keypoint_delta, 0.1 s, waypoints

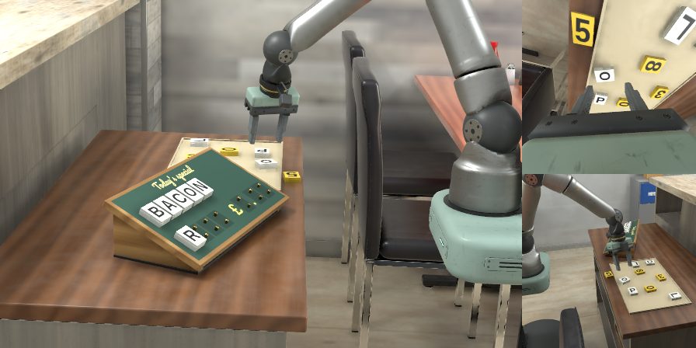R 26 507 1922, -11 95 28, -93 -1 -36, 56. Camera 590, 1 30 96, 100 -3 0

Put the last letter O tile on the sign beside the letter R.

R505513513496502494495497497
